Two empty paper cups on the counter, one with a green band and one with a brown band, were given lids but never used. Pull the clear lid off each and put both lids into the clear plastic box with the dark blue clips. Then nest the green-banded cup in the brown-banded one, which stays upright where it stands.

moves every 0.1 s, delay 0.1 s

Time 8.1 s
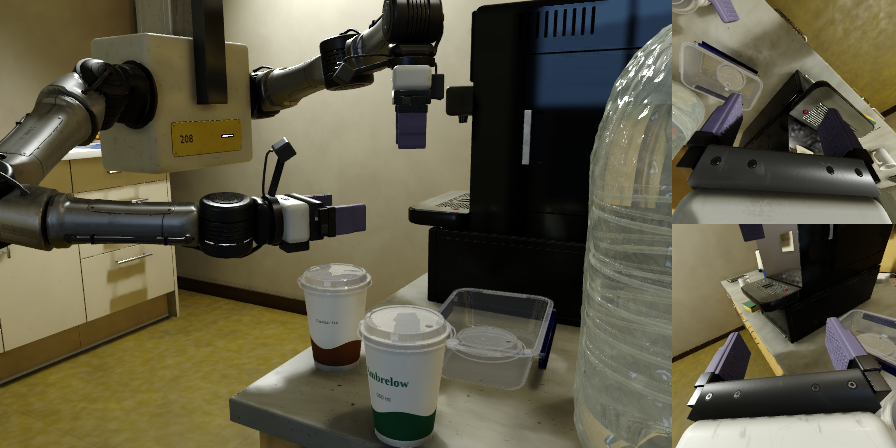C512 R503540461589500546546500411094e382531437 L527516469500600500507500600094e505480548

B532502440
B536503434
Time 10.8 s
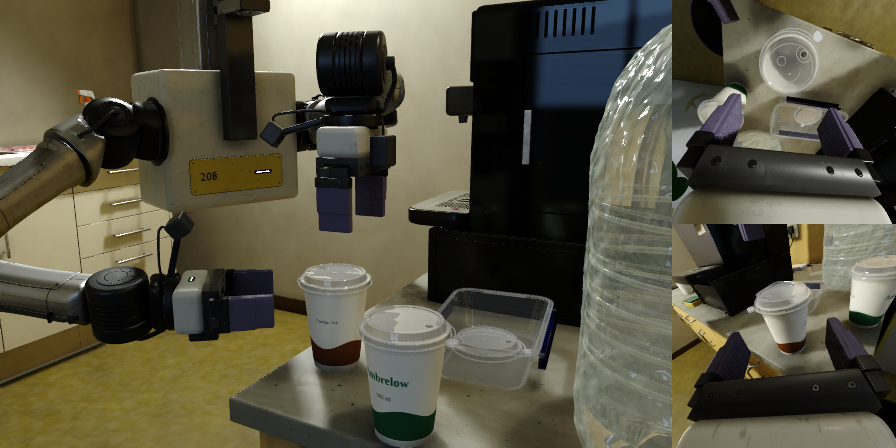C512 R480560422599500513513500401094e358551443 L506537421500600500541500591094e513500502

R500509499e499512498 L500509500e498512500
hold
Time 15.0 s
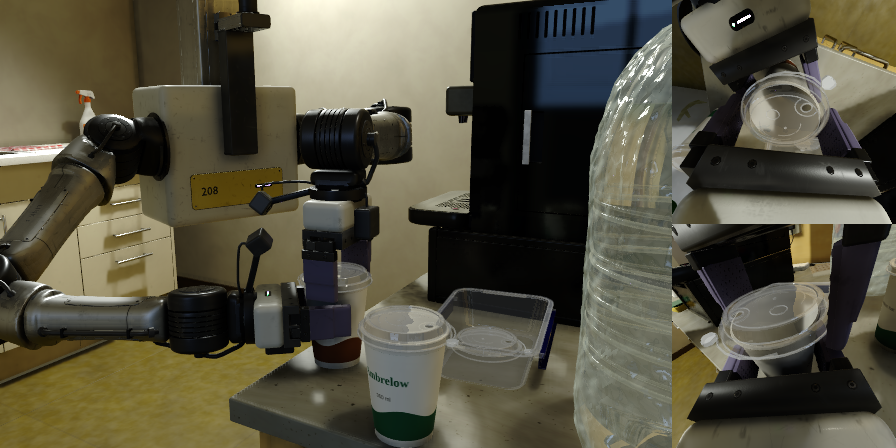C512 R503565425599500513513500401064e379565440 L501556424500600499541500591091e520514504

L500492500
L500491500
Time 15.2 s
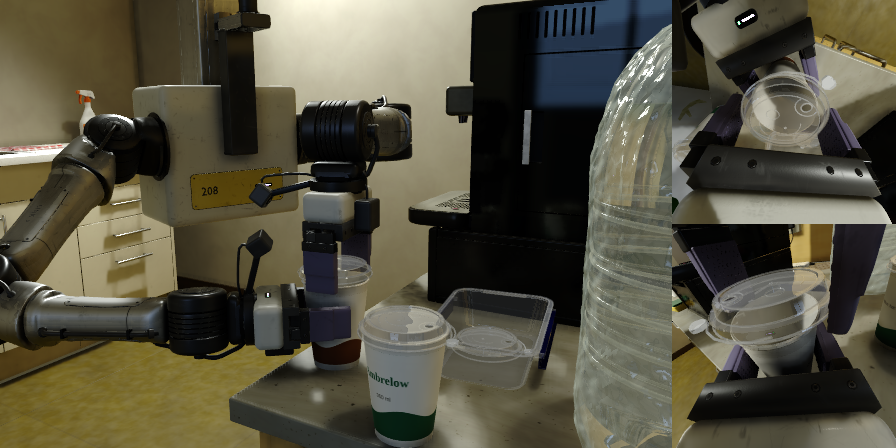C512 R503565425599500513513500401064e379565440 L501554424500600500541501591091e519512504

L500487500
L500485500
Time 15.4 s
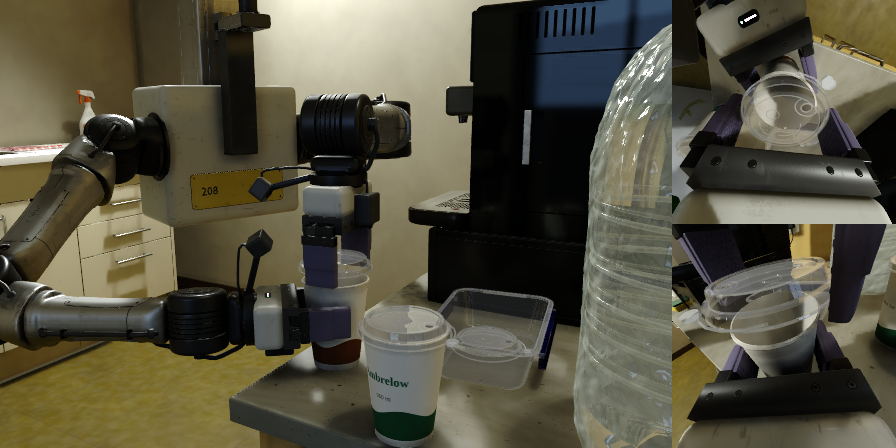C512 R503565425599500513513500401064e379565440 L501552424500600500541500591091e519512504

L500487500e497488500
L500491501e499492500
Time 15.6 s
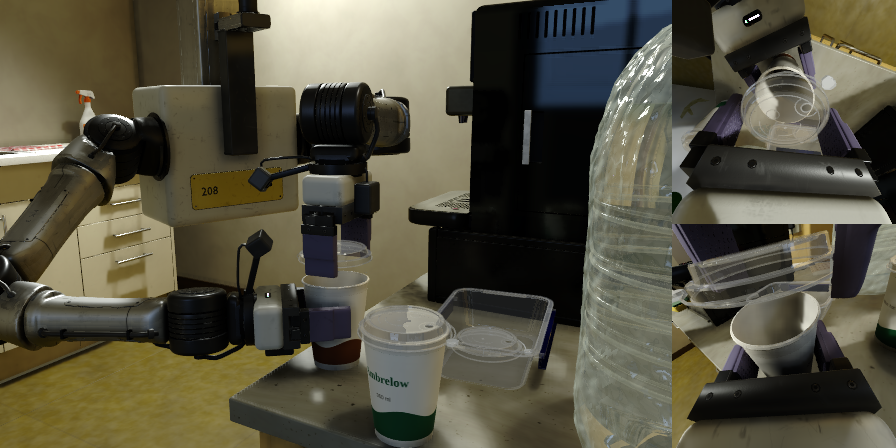C512 R503565425599500513513500401064e379565440 L501549424500600500541500591091e518510504

L500495500e499497500
hold
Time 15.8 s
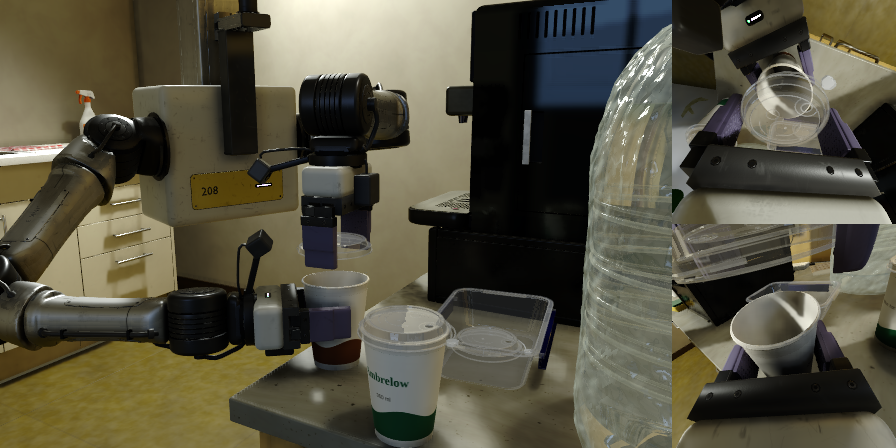C512 R503565425599500513513500401064e379565440 L501546424500600500541500591091e518508504

hold
R500501500500500501530 L501500501
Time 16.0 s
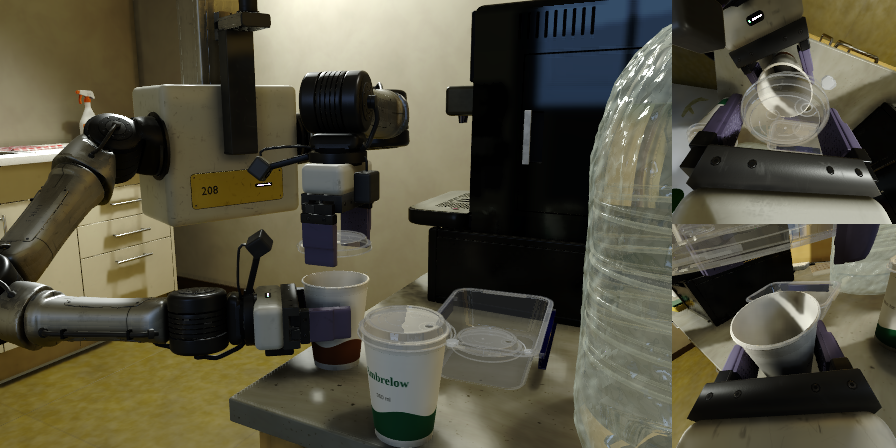C512 R503565425599500513513500401064e379565440 L501546424500600500541500591091e518508504

L506500501
R500501500500500500500 L513501501501499499500
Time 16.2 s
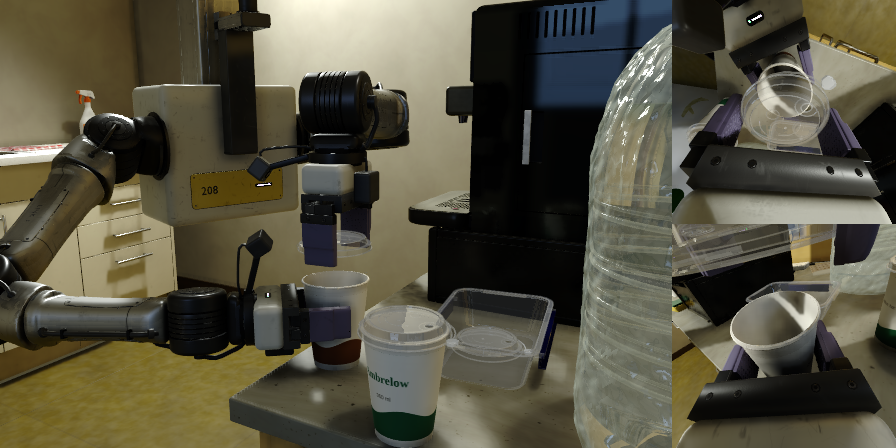C512 R503565425599500513513500401064e379565440 L501546424500600500541500591091e518508504

L525501503502499498500
R499499500 L536501504502500497500
